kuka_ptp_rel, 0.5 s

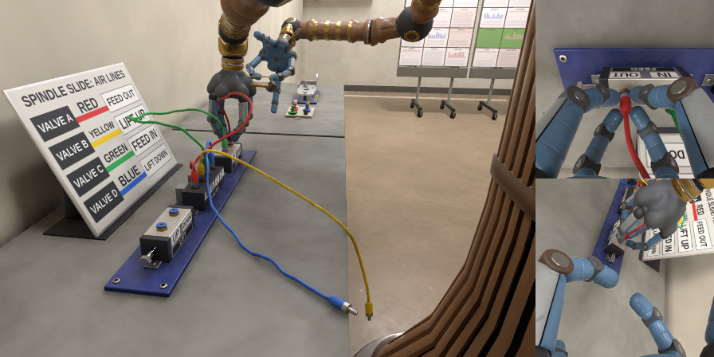R joints 89 46 -79 80 106 -90 0, 587 -461 214, 22 84 -49, 97 -24 2, 27, tips 0 -24 163, 146 0 157, 0 23 163, -146 0 158. L joints -11 62 -87 59 61 -78 27, 647 -242 91, 6 1 -100, -71 71 -4, 24, tips 0 23 176, 18 -4 179, -4 -21 178, -21 2 179. Torso joints 555. Base. Camera 359 855 414, 15 -91 -38, -99 -16 0

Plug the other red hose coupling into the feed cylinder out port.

R: PTP_REL {A1 -0.06, A2 0.02, A3 0.02, A4 -0.08, A5 0.02, A6 0.00, A7 -0.02}
R: GRIP(27.3)
L: PTP_REL {A1 -0.02, A2 -0.02, A3 0.01, A4 -0.12, A5 0.01, A6 0.05, A7 -0.08}
L: GRIP(60.2)
L: SET_thumb({thumb_x 0.0, thumb_y 18.8, thumb_z 2.8})
L: SET_index({index_x 12.1, index_y 3.6, index_z -1.6})
L: SET_middle({middle_x 3.7, middle_y -14.1, middle_z -1.8})
L: SET_ring({ring_x -12.2, ring_y -1.3, ring_z -1.4})
